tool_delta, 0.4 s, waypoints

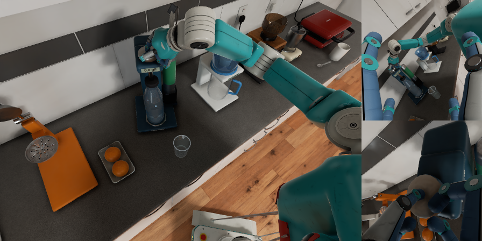R -80 366 482, -62 63 46, 51 77 -37, 9, tips 0 -3 125, 19 0 91, 0 19 91, -20 0 91. L 47 213 -147, 41 7 91, 90 -18 -39, 126, tips 0 73 123, 73 0 123, 0 -73 123, -73 0 123. Camera 772, 4 85 53, 100 -5 0

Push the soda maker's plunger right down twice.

R502514511498500500491t500506497i500500500m500500500r500500500 L500499501
